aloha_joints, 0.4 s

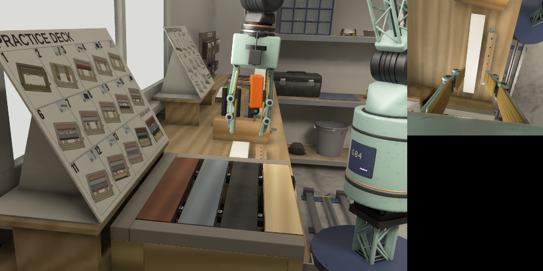R joints -13 29 115 -2 34 -46, 699 148 121, 5 -1 -100, -87 49 -5, 65. Torso joints 17. Base. Camera 1185 1057 388, -35 -89 -28, -93 36 3
[-0.228, 0.506, 2.003, -0.038, 0.585, -0.798, 0.37, 0.017, 0.000, 0.000, 0.000]

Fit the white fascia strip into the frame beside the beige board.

[-0.105, 0.502, 2.059, -0.009, 0.579, -0.947, 0.37, 0.017, 0.000, 0.000, 0.000]
